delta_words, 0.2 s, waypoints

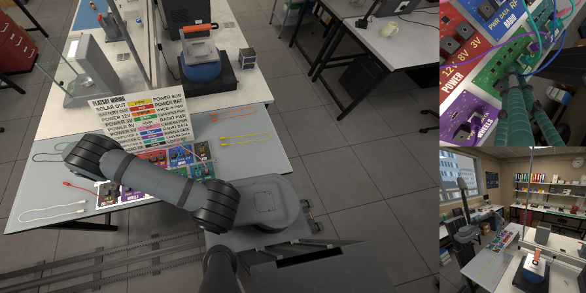R -287 782 236, 47 88 9, 86 -48 19, 21. Base. Camera 1706, 0 89 46, 100 0 0

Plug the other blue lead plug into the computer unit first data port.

R down 8 tipleft 1 close 10 B500500500
